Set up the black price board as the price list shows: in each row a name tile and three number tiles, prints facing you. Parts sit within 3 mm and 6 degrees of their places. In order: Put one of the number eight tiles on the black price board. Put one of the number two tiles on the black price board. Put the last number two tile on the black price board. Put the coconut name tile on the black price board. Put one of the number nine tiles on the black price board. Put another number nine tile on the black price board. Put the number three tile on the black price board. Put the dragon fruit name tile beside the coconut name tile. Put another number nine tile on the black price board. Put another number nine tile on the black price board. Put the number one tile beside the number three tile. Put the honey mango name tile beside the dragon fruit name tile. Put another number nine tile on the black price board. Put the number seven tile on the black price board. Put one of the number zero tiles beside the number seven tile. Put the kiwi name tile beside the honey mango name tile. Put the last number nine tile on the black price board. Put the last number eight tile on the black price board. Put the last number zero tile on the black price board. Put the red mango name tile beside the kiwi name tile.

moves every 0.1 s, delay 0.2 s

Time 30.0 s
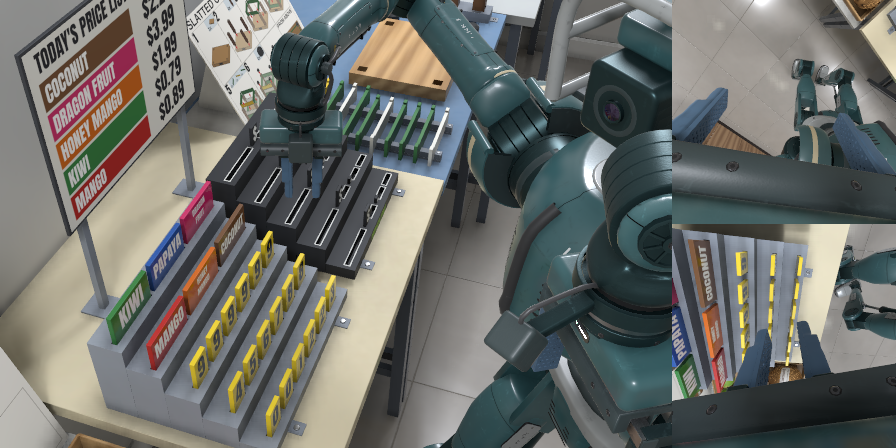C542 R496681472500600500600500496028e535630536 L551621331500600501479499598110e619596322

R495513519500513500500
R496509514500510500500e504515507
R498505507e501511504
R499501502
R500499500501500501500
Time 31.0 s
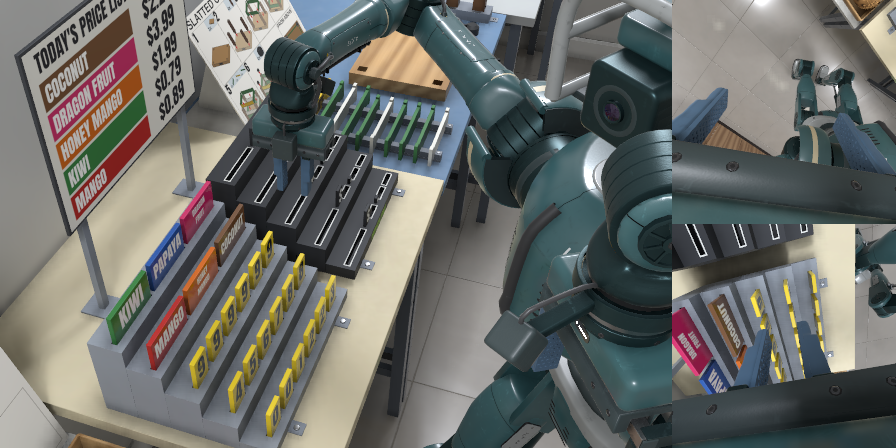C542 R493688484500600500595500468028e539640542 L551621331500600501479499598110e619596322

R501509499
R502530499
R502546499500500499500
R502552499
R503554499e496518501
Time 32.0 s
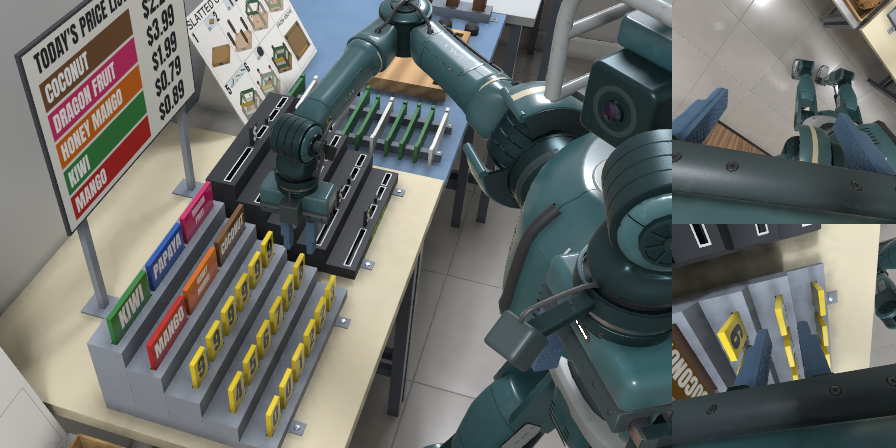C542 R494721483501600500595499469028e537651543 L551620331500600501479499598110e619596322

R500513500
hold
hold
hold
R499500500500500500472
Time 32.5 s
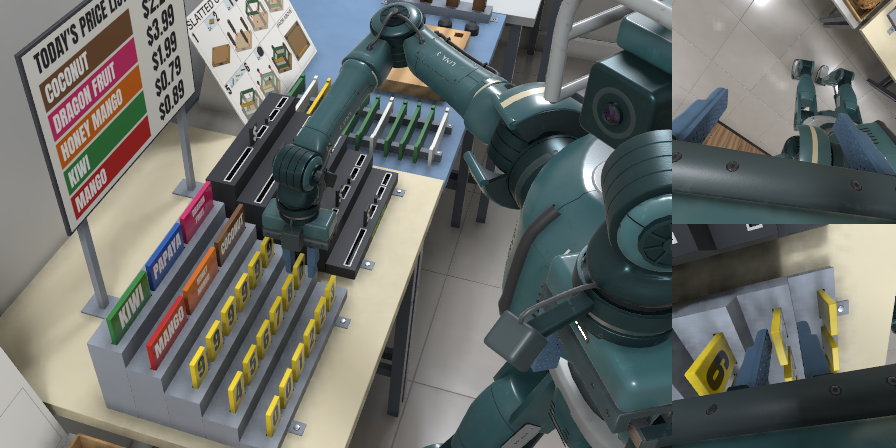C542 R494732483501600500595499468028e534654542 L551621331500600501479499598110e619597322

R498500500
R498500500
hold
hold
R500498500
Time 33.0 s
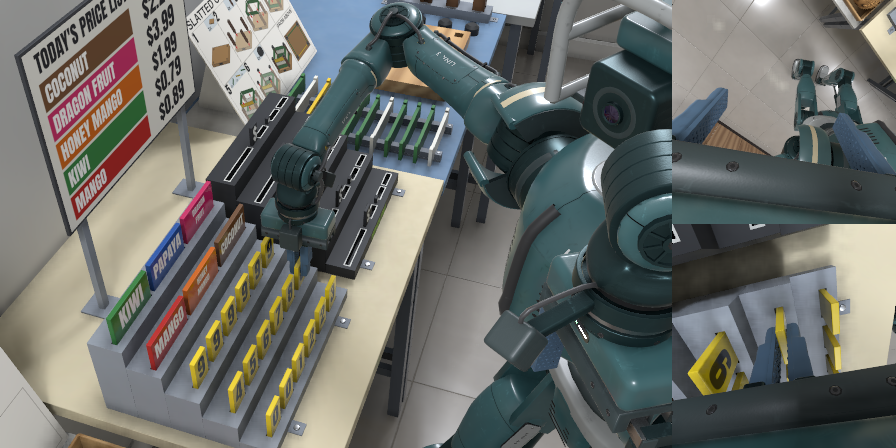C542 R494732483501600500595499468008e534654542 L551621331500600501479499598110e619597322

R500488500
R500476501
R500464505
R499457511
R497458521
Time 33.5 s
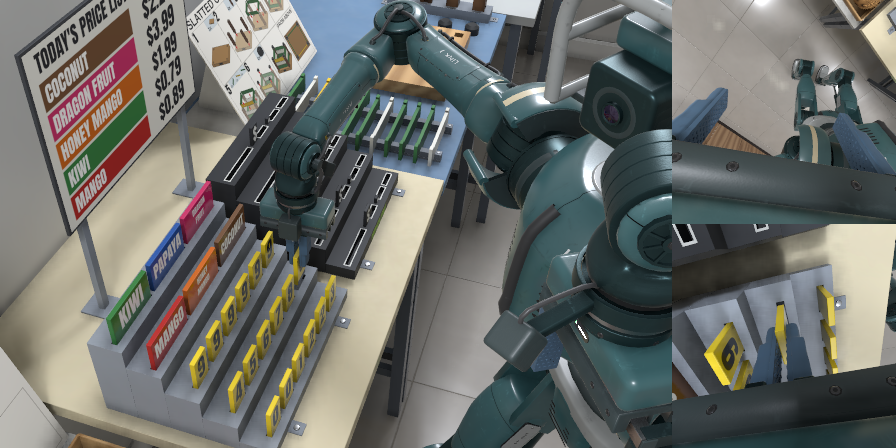C542 R494725484501600500595499468007e536653543 L551621331500600501479499598110e619597322

R495463532
R494472542
R494482547
R494488550
R493490551
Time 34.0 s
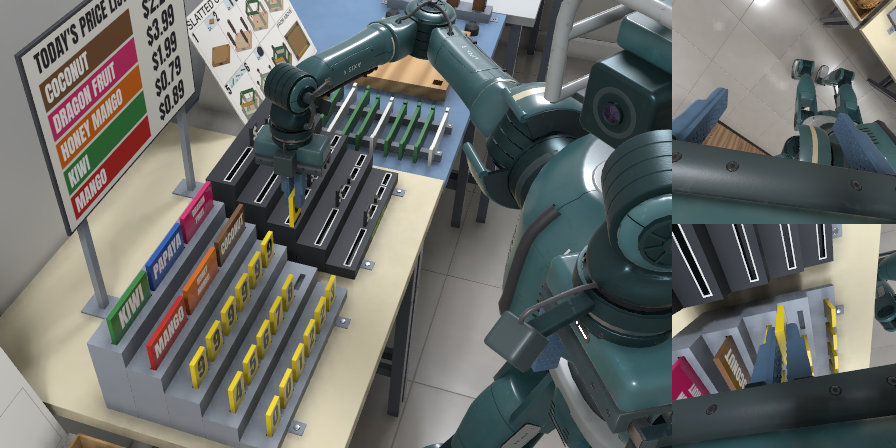C542 R492706500501600499595499469007e547654548 L551621331500600501479499598110e619597322

R493491553
R493492553
R494492552502501500500
R494492551
R493491552
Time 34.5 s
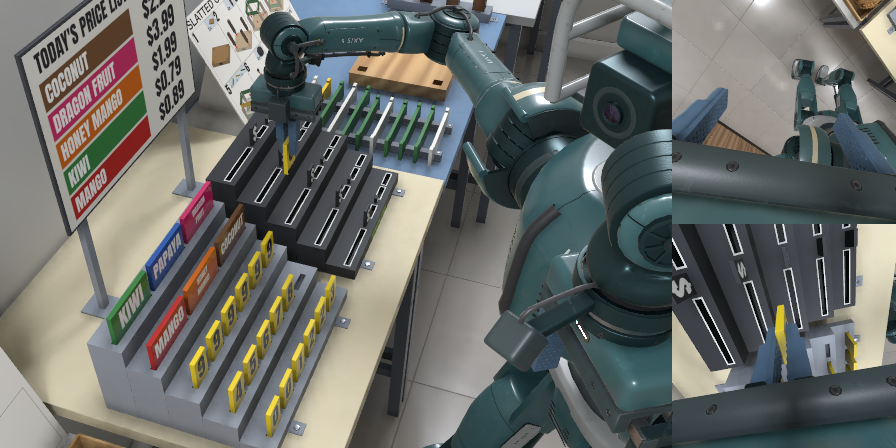C542 R489700528501600499595498468007e557659552 L551621331500600501479499598110e619597322

R493492551
R493492551
R493491552
R494492552
R493495551
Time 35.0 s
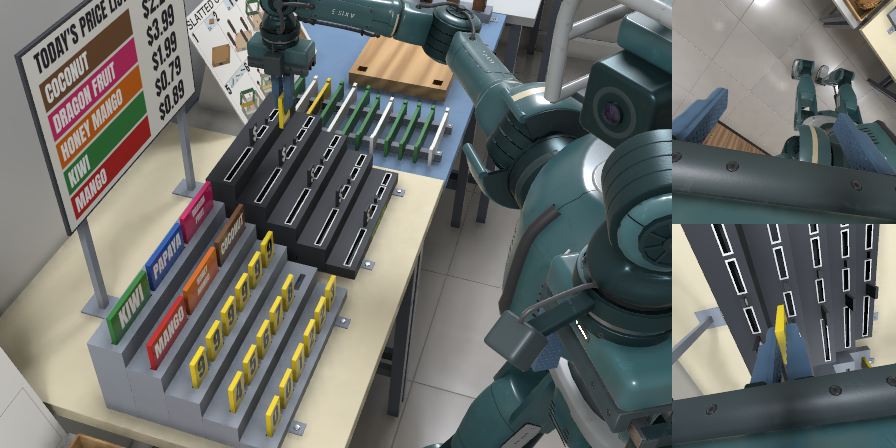C542 R486696556501600499595498468007e558659552 L551621331500600501479499598110e619597322

R493502546e484489494
R494509538e485490493
R496515524e490494495
R497518510
R498512502
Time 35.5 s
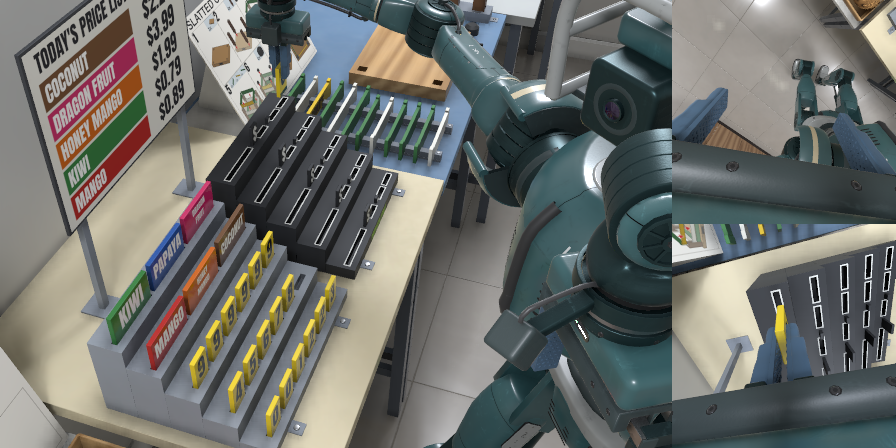C542 R483697580501600499595498468007e550655550 L551621331500600501479499598110e619596322

hold
R500500500
hold
R500500500
R501501499
R502503499499499500500
R501503499
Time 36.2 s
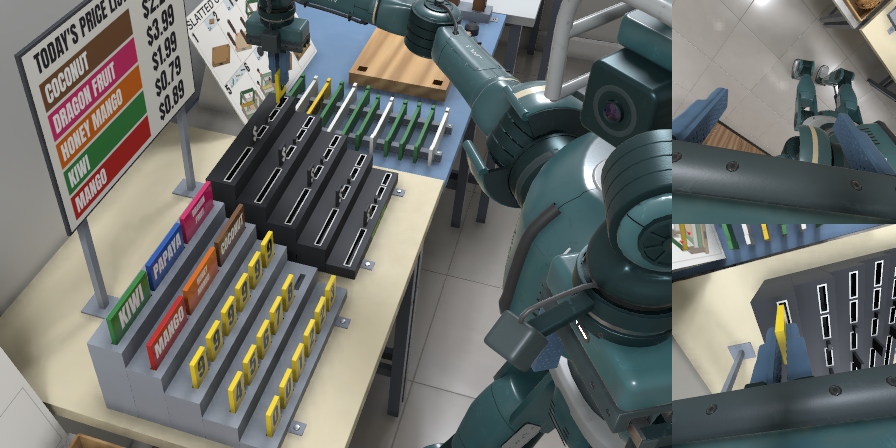C542 R483701581501600499595499468007e549655549 L551621331500600501479499598110e619596322

R501504500
R500507500
R500510500
R500512500
R500512500
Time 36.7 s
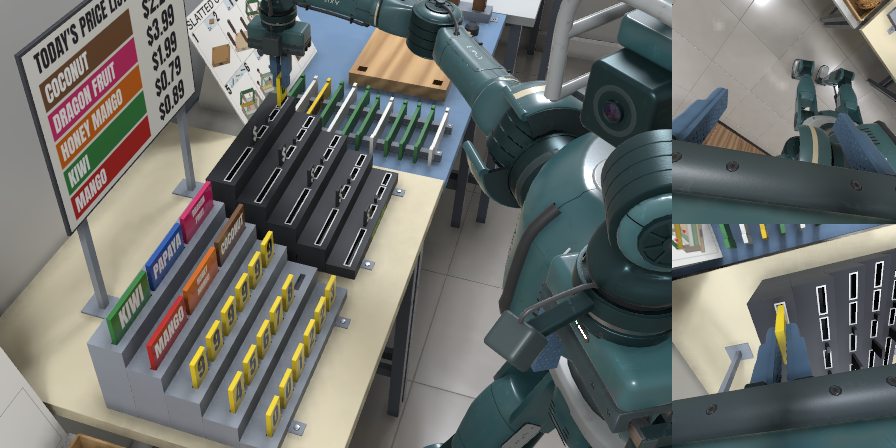C542 R483703581501600499595499469007e550655550 L551621331500600501479499598110e619596322

R500507500
R500502499
hold
hold
R500501500500500500521
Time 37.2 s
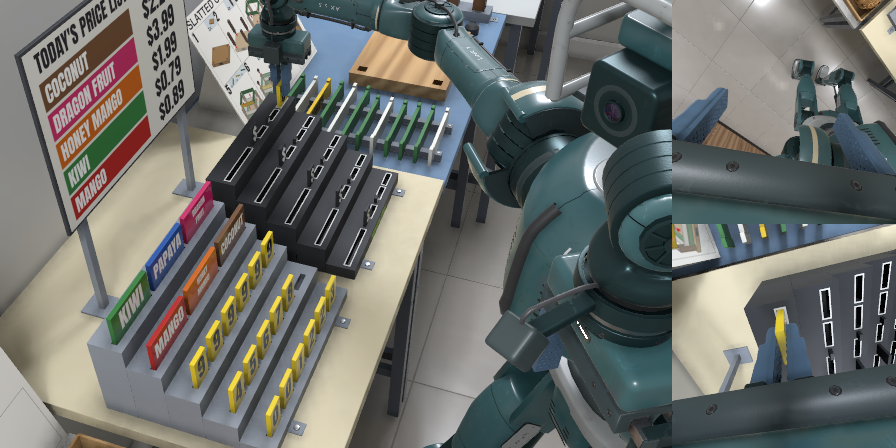C542 R483707581500600499595499469007e550656550 L551621331500600501479499598110e619596322

hold
R500500500
R500496500
R500488499
R500480498
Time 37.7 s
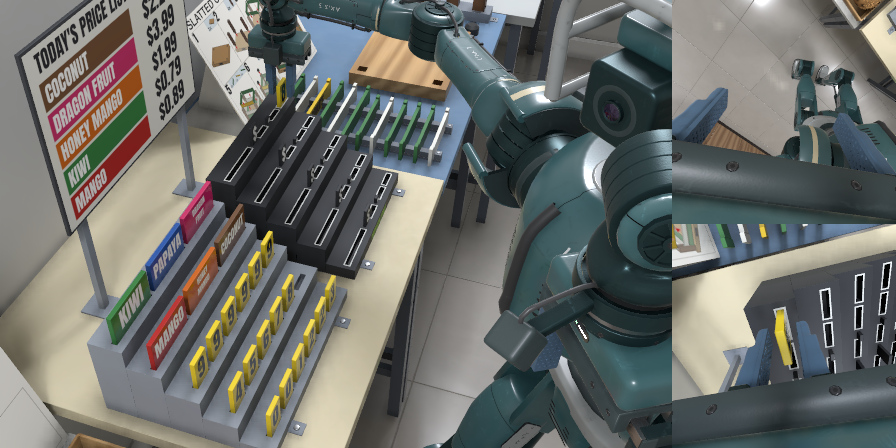C542 R483707581501600499595499469028e551656550 L551621331500600501479499598110e619596322

R501475490
R503477480
R506489467
R508503457
R509511452
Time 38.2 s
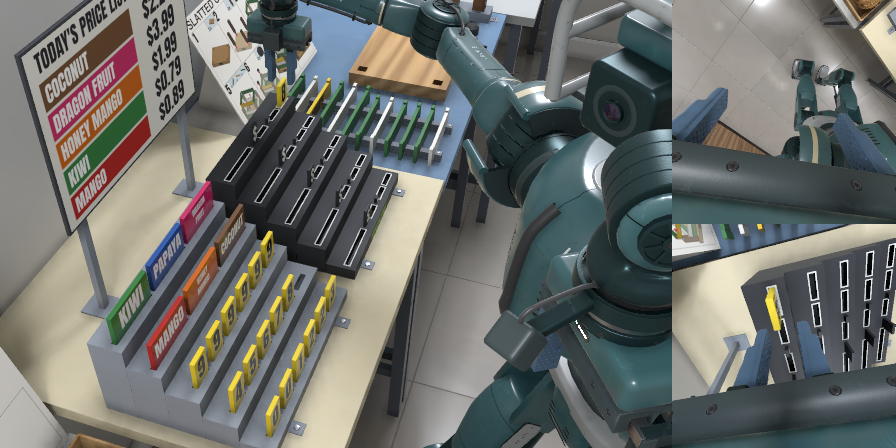C542 R484697575500600499595499469028e552656550 L551621331500600501479499598110e619596322

R509514449
R509515450
R509515449e509507500
R509515450e505507500
R509514450
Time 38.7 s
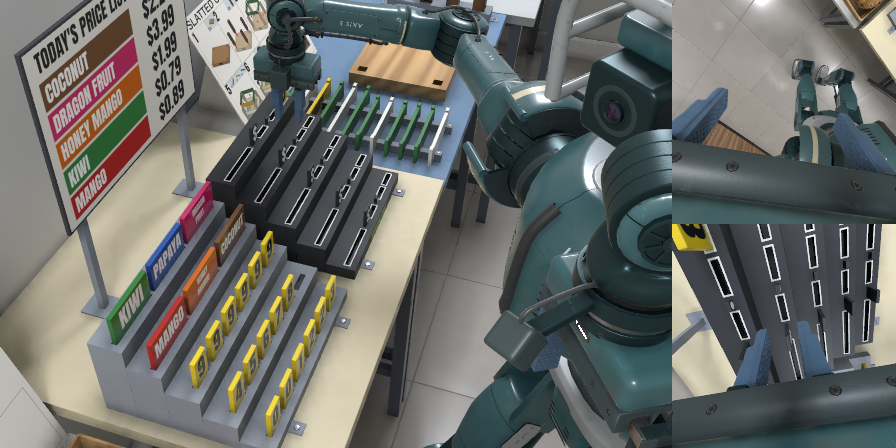C542 R489703549501600500595499469028e561661553 L551621331500600501479499598110e619596322

R509515449
R509515449499500500500
R509514450
R509514451
R509514450
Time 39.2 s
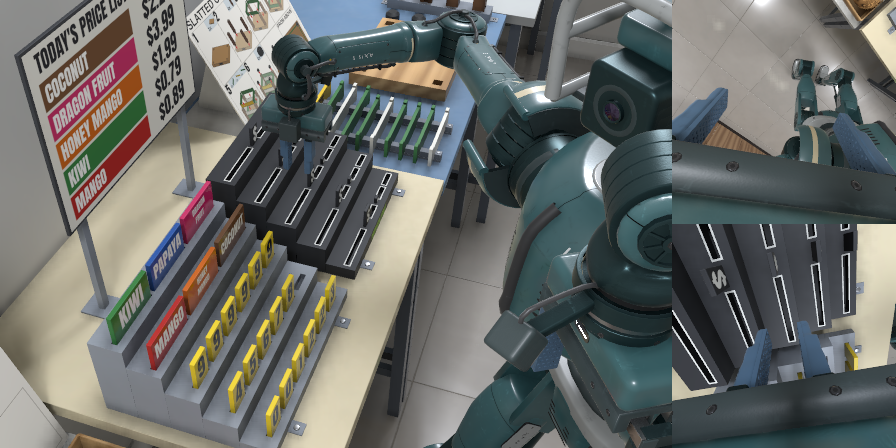C542 R493710522500600500595500468028e561662553 L551621331500600501479499598110e619596322

R509514450
R509513450
R509513451
R509514451e465485484
R509516452e461484479
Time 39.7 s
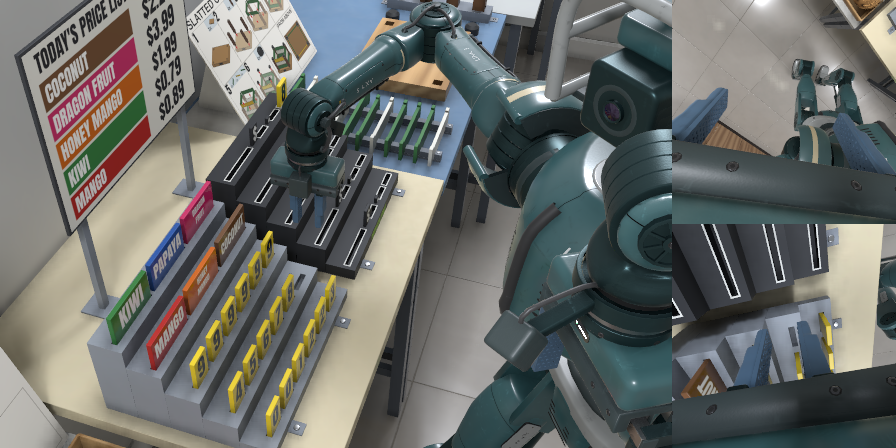C542 R498717495500600501595500469028e550657550 L551621331500600501479499598110e619596322

R508519454
R508525457
R506531469
R503533482
R501529492
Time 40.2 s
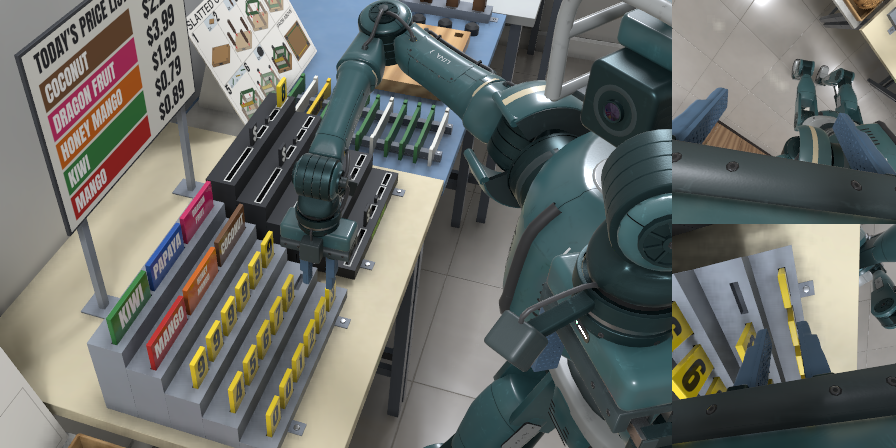C542 R502729470500600501595500469028e529651538 L551621331500600501479499598110e619596322

R500523498
R500513501e497501497
Re499498499
hold
hold
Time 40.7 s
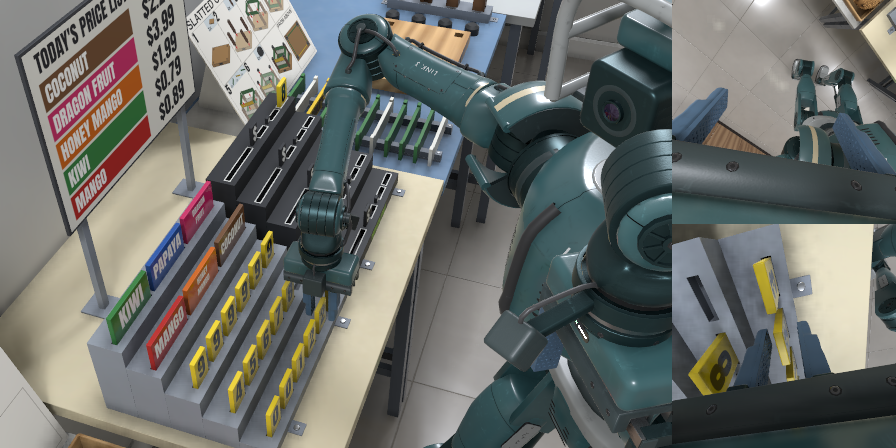C542 R503741467500600501595500468028e522654532 L551621331500600501479499598110e619596322

R498500500500500500472
hold
R498500500
hold
hold
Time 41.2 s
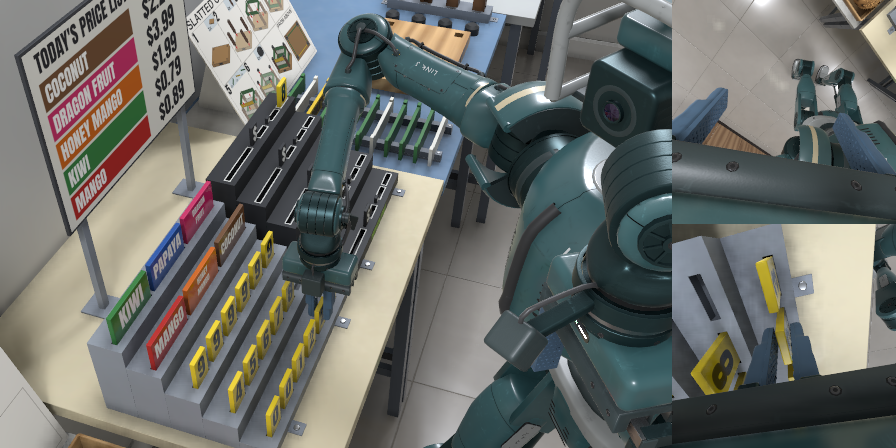C542 R502741467500600500595500468010e522654532 L551621331500600501479499598110e619596322

R500498500
R500488500
R500476500
R500463501
R499454503
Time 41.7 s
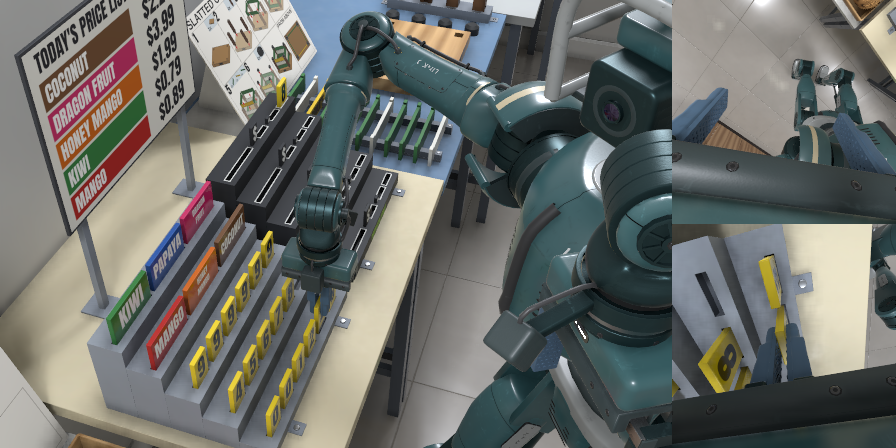C542 R502737467500600500595500468007e522653532 L551621331500600501479499598110e619596322

R497453512
R495458523
R492467535
R489477544
R488484549
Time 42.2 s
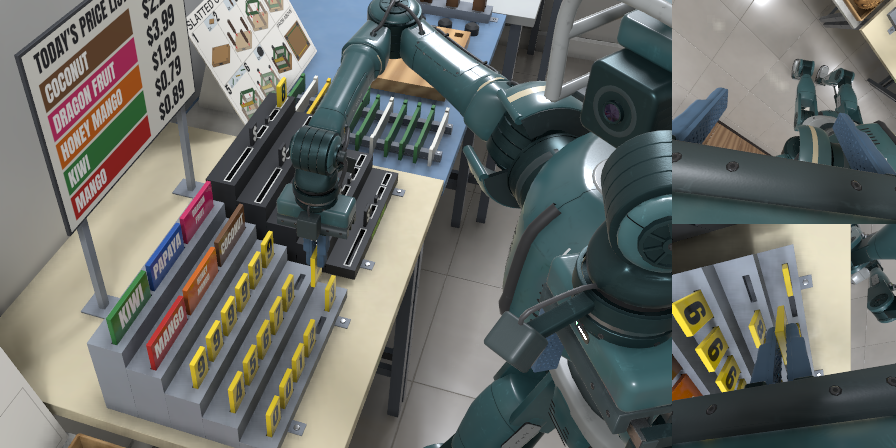C542 R501714474500600500595500469007e532649540 L551621331500600501479499598110e619596322

R488488550
R488490550
R488490551
R488490552
R488490551
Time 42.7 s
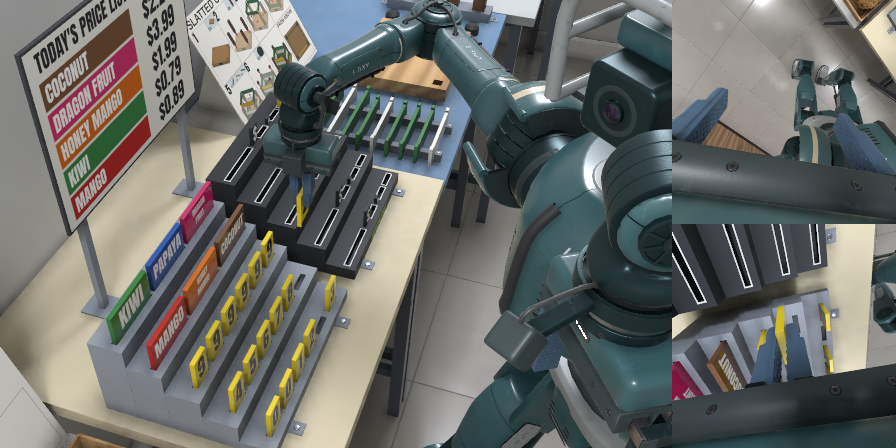C542 R495706501501600499595499469007e550655549 L551621331500600501479499598110e619596322

R488490552
R488490550
R488490550
R488489550
R488489551
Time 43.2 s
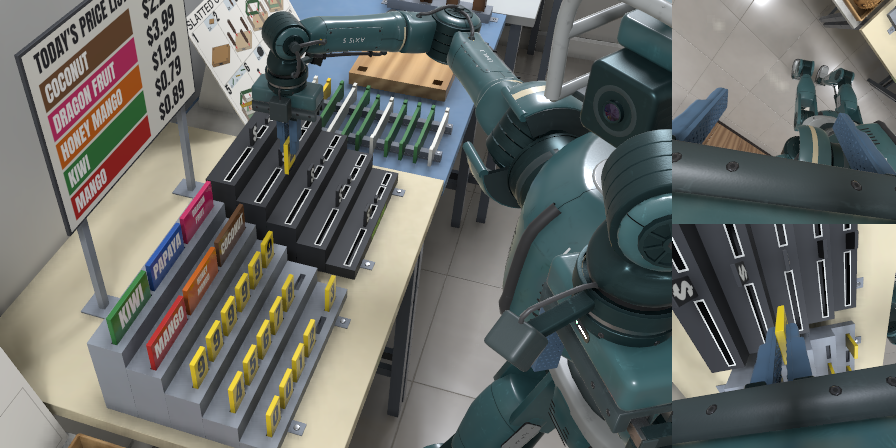C542 R488700529501600499595499469007e558659552 L551621331500600501479499598110e619596322

R488489552
R488491551
R488493550
R488499546
R490507539e486491495
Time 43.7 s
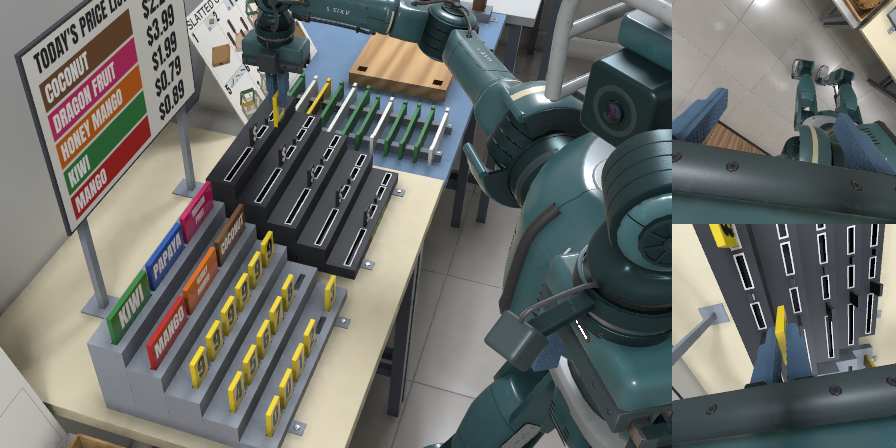C542 R483695556501600498595499469007e556658551 L551621331500600501479499598110e619596322

R493515524
R497518510
R498513502501500500500
hold
R499500499
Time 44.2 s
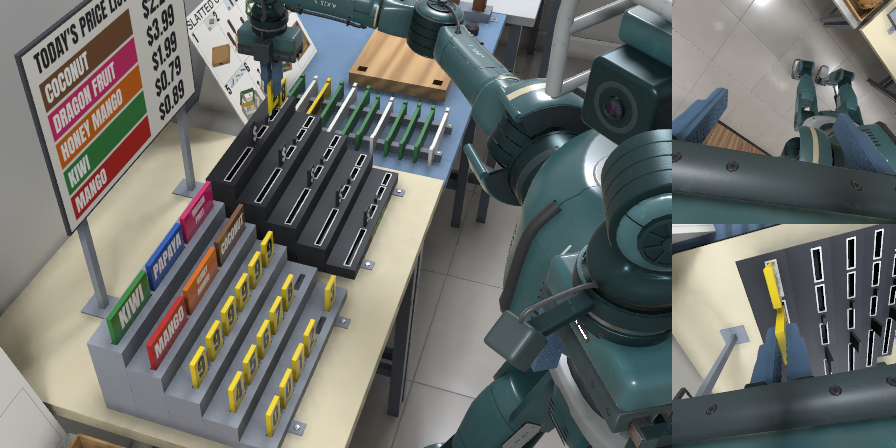C542 R480701571501600499595499469007e550655550 L551621331500600501479499598110e619596322

hold
hold
R500502499
R500504499
R500508500
R500511500
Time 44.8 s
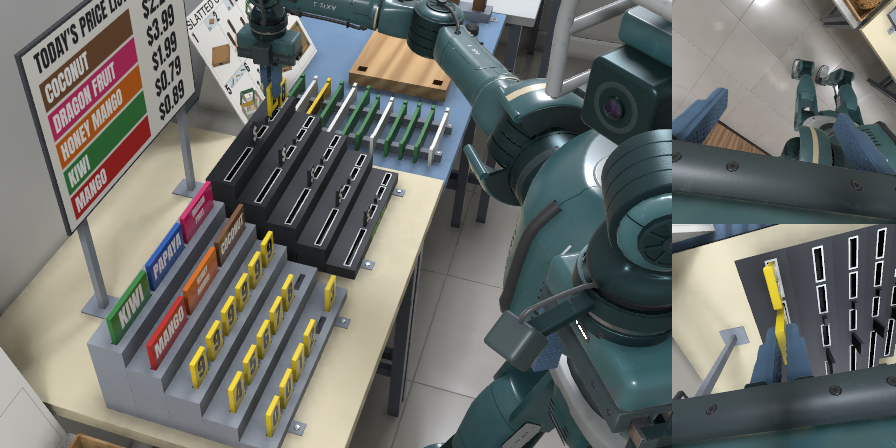C542 R479702570501600499595499469007e550655550 L551621331500600501479499598110e619596322

R500512500
R501511500
R501507500
hold
hold
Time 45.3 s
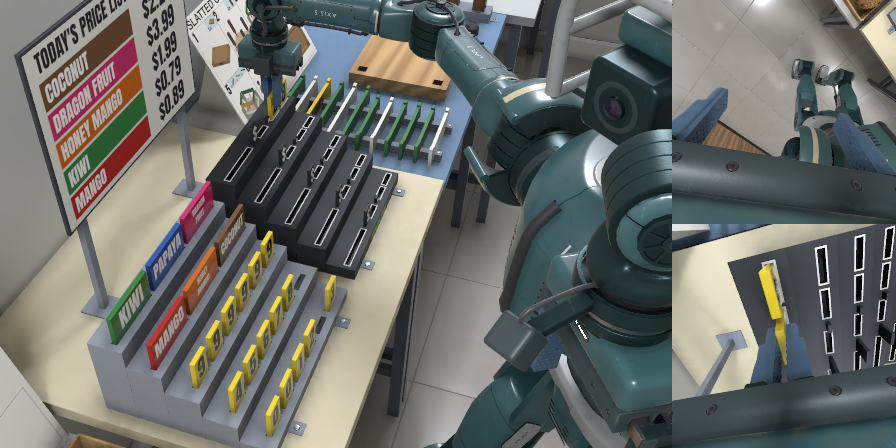C542 R479707570500600499595499468007e551656550 L551621331500600501479499598110e619596322

hold
R500501500500500499521
R500500500
hold
R500496500
R500488500
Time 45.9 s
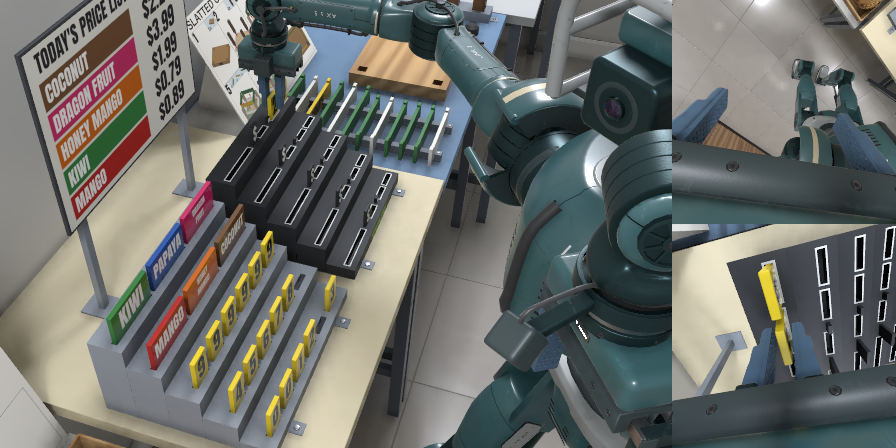C542 R479707570501600499595499468022e551656550 L551621331500600501479499598110e619596322

R500480498
R501475490
R503476479
R506489466
R508504455
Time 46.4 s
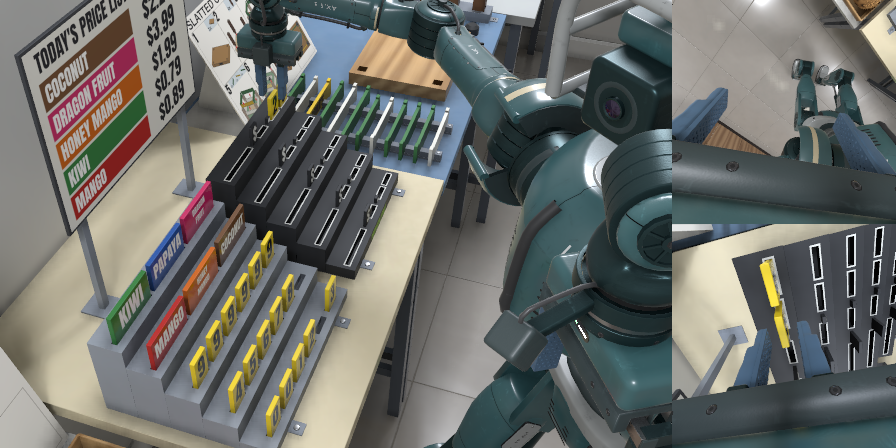C542 R480699568501600499595499468028e551655550 L551621331500600501479499598110e619596322

R508512451
R508514449
R509515448499500500500
R509514449
R509514449
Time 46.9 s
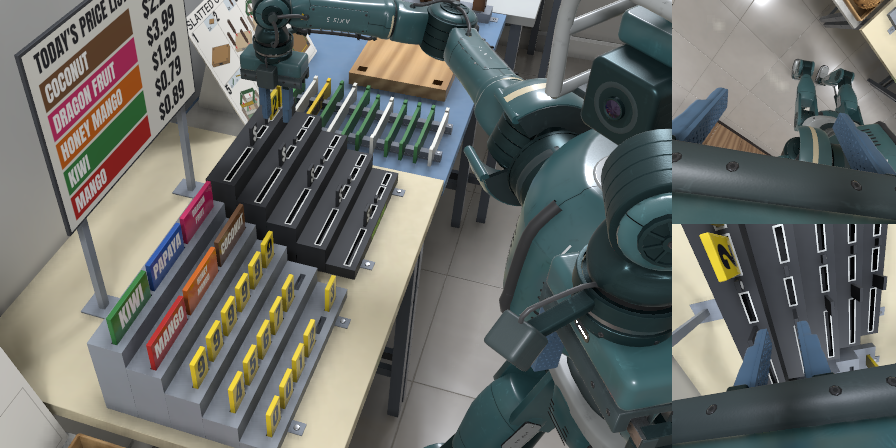C542 R483700546501600500595499469028e556657552 L551621331500600501479499598110e619596322

R508514450
R508514450
R509514449
R508514450
R508514450e479494493 Le500500500
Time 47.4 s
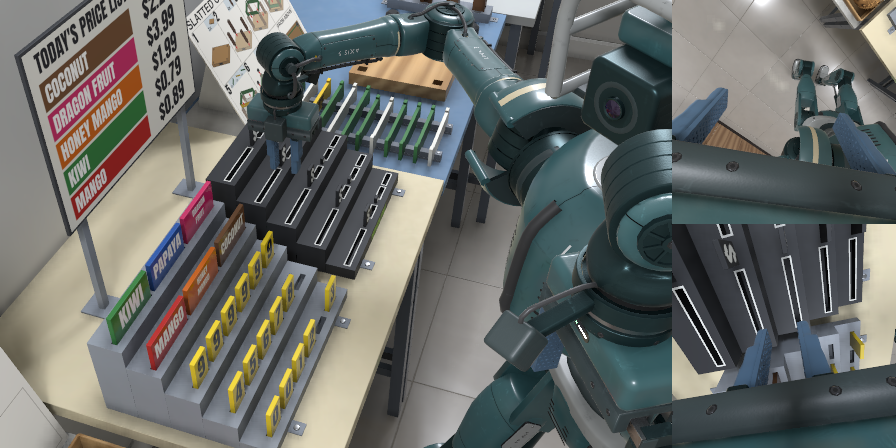C542 R488708518501600500595499468028e554657551 L551621331500600501479499598110e619596322

R509514451e476492490
R508512451
R508514450
R508514450
R509514450
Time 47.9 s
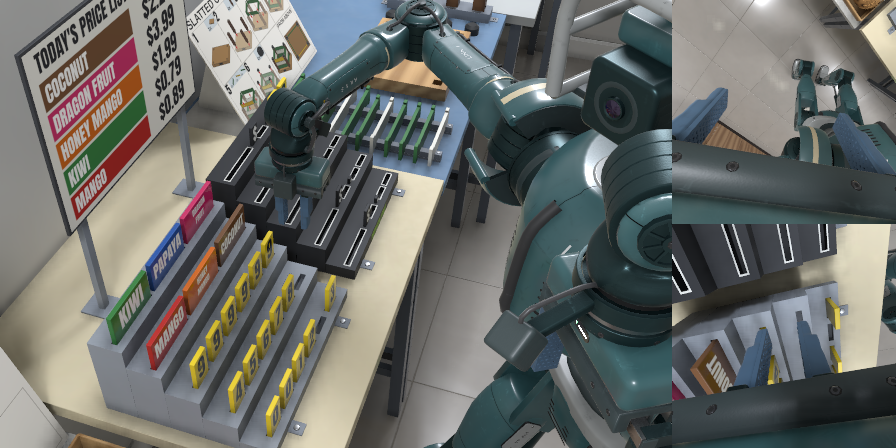C542 R492715491501600501595499468028e542654546 L551621331500600501479499598110e619596322

R509515452e464496472
R508520454
R507525456
R506531468
R503533481
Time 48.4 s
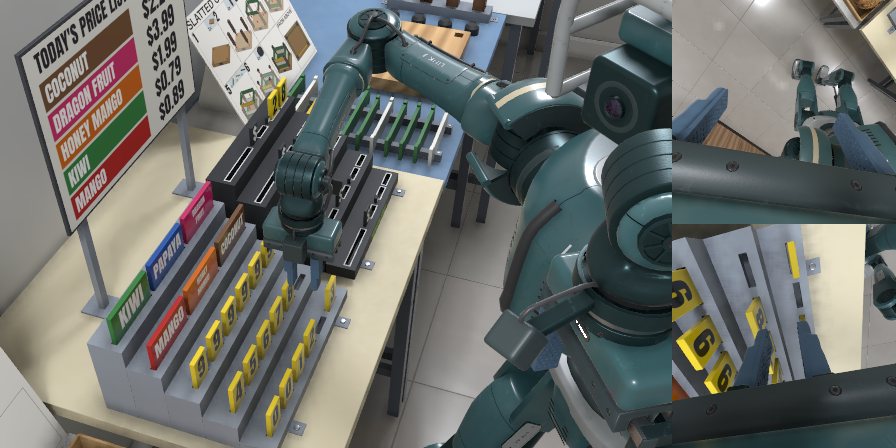C542 R496724464501600501595499468028e522653532 L551621331500600501479499598110e620595322

R501530492
R501524498
R500512500
hold
hold
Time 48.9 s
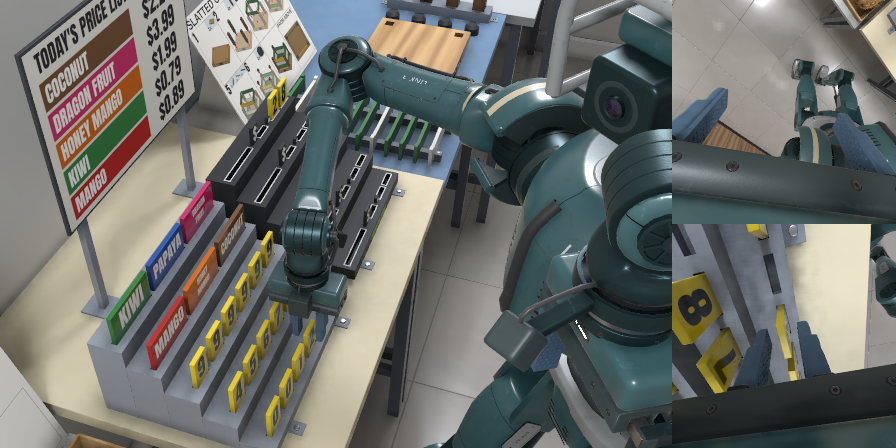C542 R498740454501600501595499468028e514659523 L551621331500600501479499598110e620595322

hold
R500500501
R500500501500500500472
R500500500
hold
hold
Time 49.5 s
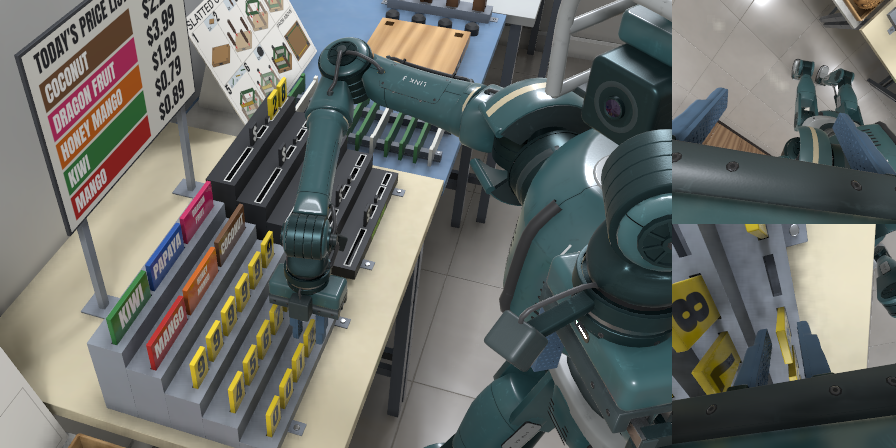C542 R498741455501600500595499468028e514660523 L551621331500600501479499598110e620595322

hold
hold
R500498500
R500489500e500492501
R500477501e503487503
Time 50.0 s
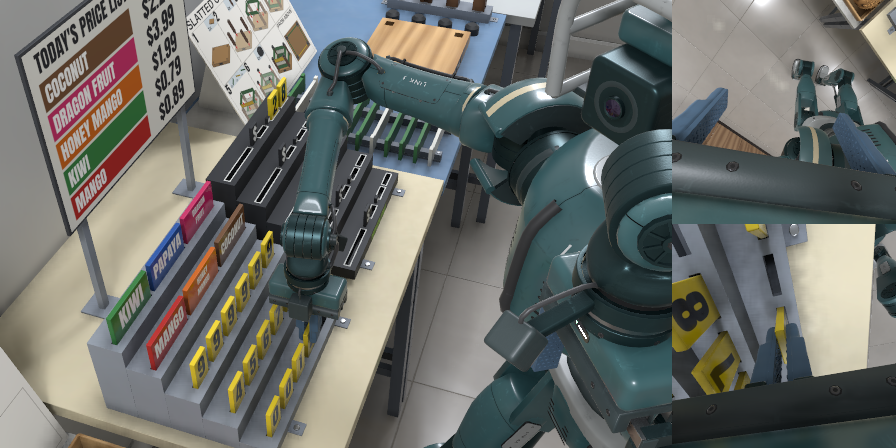C542 R498741454501600500595499468007e514660523 L551621331500600501479499598110e620595322

R499464504e507482509
R497456509
R495457520
R492464532
R490470541
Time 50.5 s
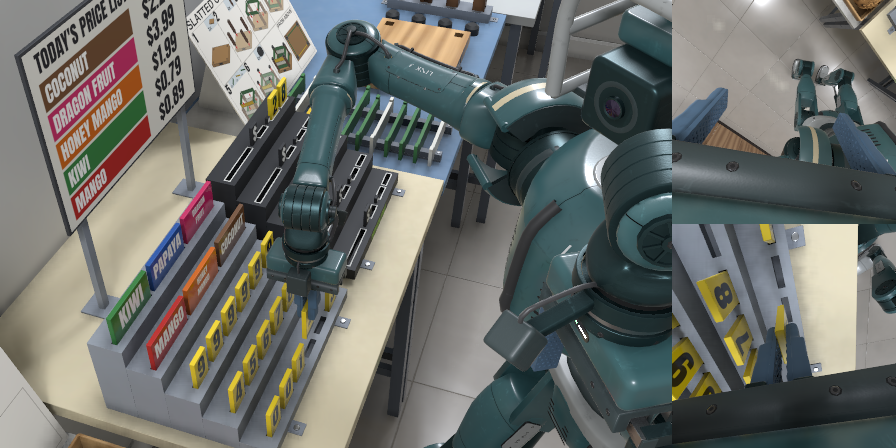C542 R497726456500600500595500468007e517653526 L551621331500600501479499598110e619595322

R489476545
R489479546
R488481547
R488482548
R488481549
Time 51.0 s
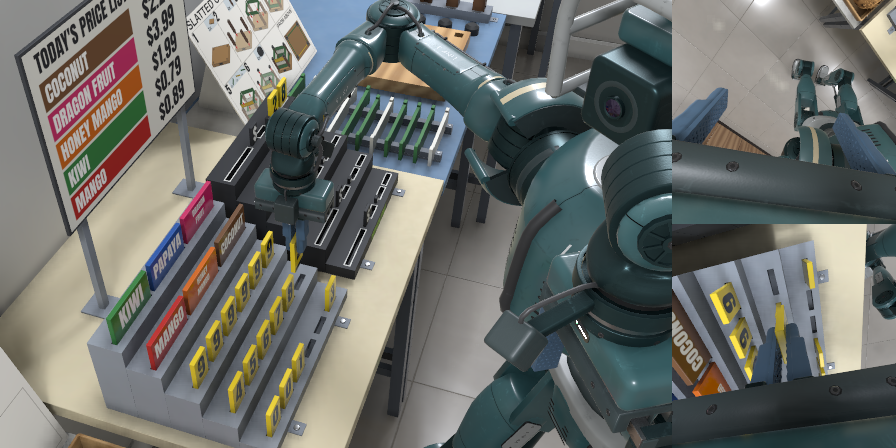C542 R493710478501600500595499468007e533651541 L551621331500600501479499598110e620595322

R488481549
R488481547501500501500
R488481548
R488481548
R488480548
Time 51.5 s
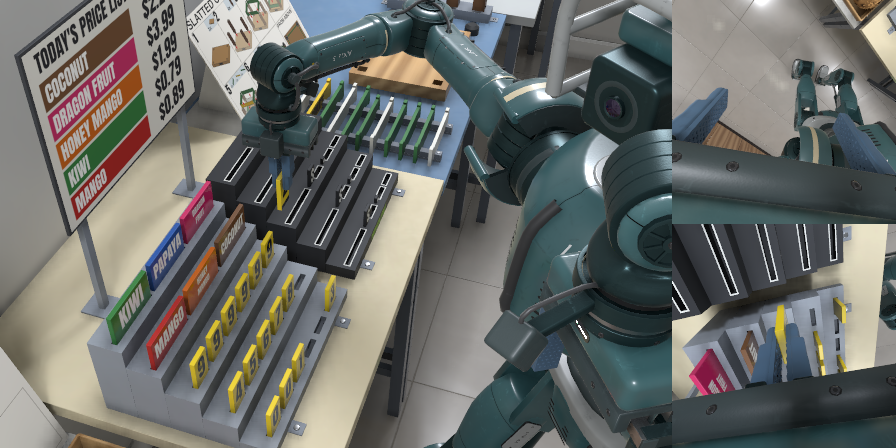C542 R486700504501600499595499468007e546654548 L551621331500600501479499598110e620595322

R488481548
R488481549
R488481548
R488483549
R488487548
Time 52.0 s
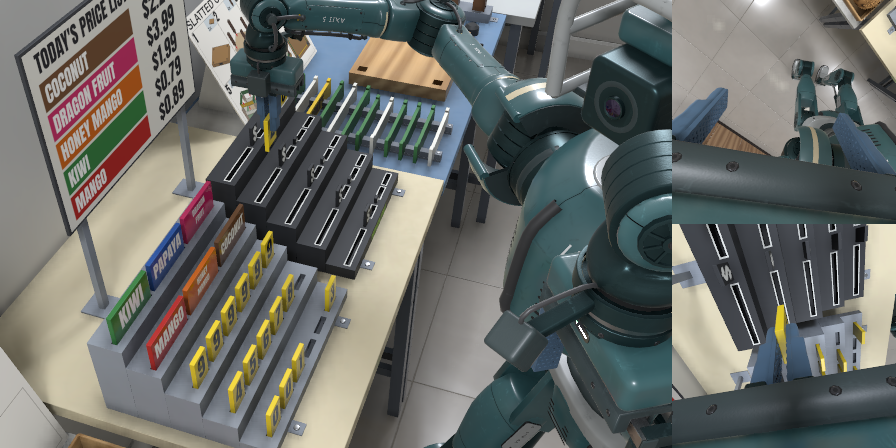C542 R480689530500600499595499468007e550654550 L551621331500600501479499598110e620595322

R489499542
R491513534e494496497
R494527521
R497535508501500500500
R500534501
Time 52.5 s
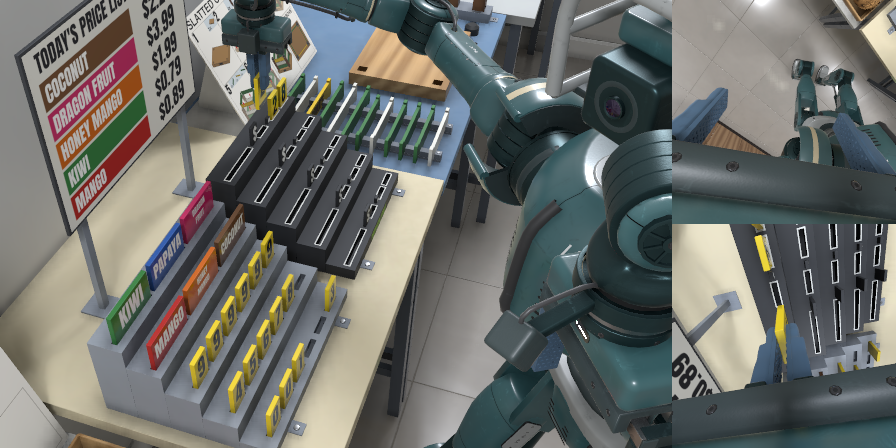C542 R475687554501600499595499468007e546652548 L551621331500600501479499598110e620595322

R500524499
R500513499
hold
R500500500
hold
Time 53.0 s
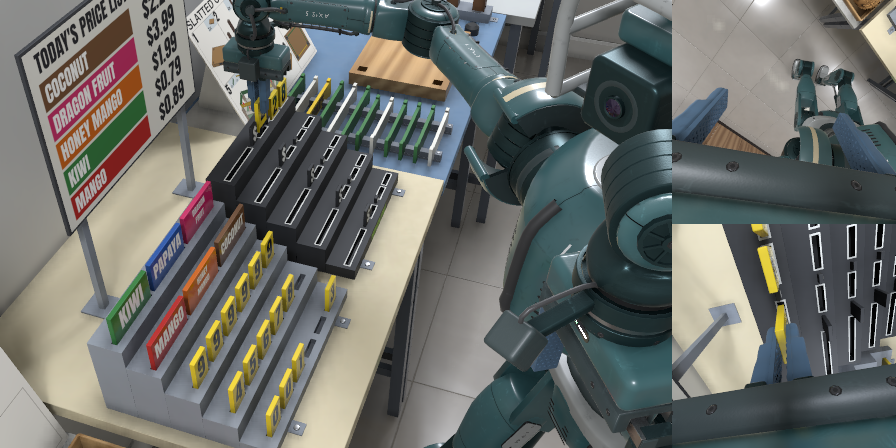C542 R474701556501600499595499468007e548654549 L551621331500600501479499598110e620595322

R500500500
R500502500
R500504500
R500508500
R500511500
R500512500
R501511500
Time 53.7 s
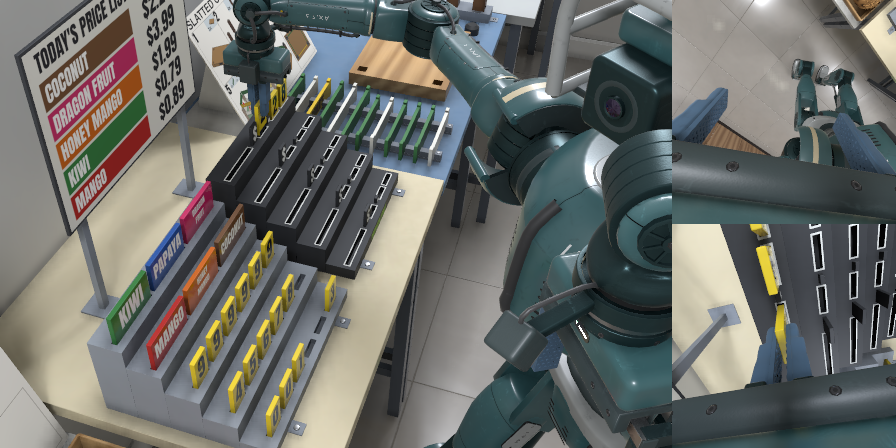C542 R474703556501600500595499468007e548655549 L551621331500600501479499598110e620595322

R500507500
R500502500499501500500
R500501500
R500501500500500500500
hold
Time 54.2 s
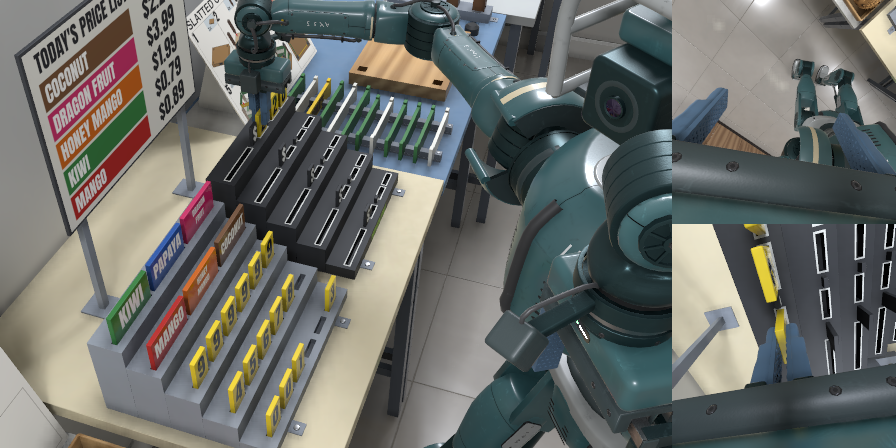C542 R474707556500600499595499468007e549655549 L551621331500600501479499598110e620595322

R500501500500500500521
R500500500
hold
R500498500
R500496500
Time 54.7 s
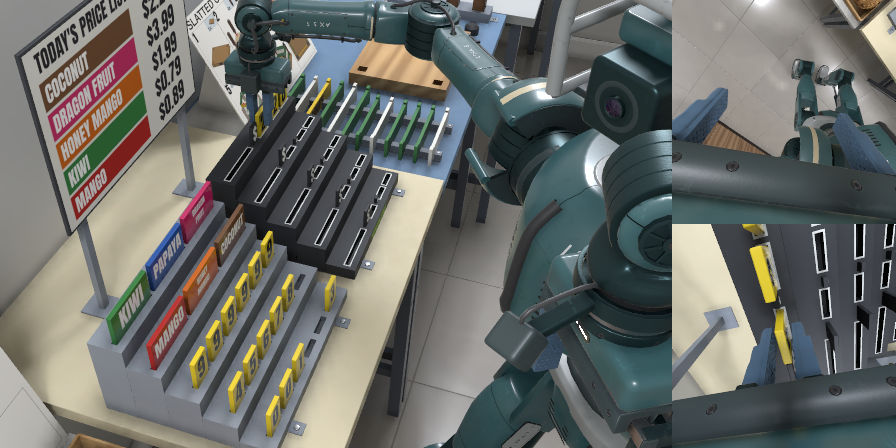C542 R475707556501600499595499468022e549655549 L551621331500600501479499598110e620595322

R500488500
R499479498
R498474488
R497474477
R495485463
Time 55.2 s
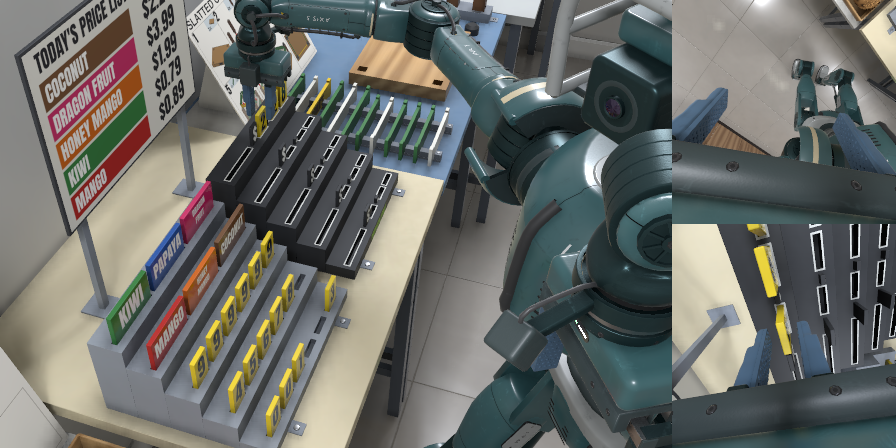C542 R474702556500600499595499468028e548655549 L551621331500600501479499598110e620595322

R494498452
R494507447
R493508446e488494493
R493508446e485492492
R493506447
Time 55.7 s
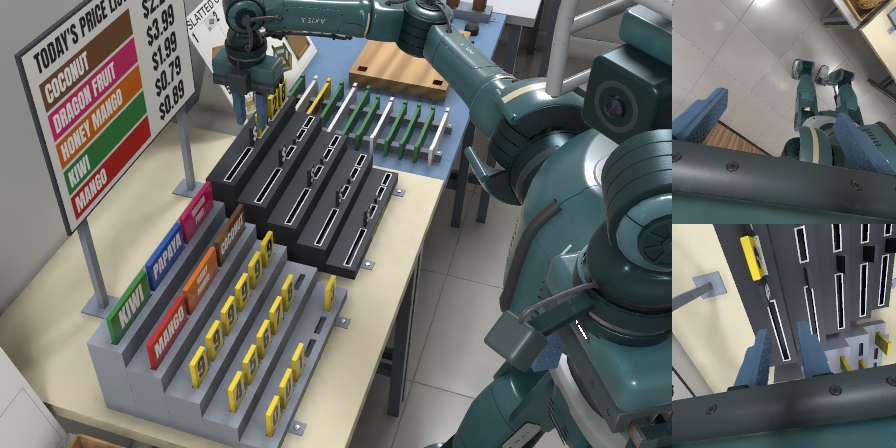C542 R472696535501600500595499468028e544653547 L551621331500600501479499598110e620595322

R494508448
R493509448
R493510448
R494514450
R495521460e480499484
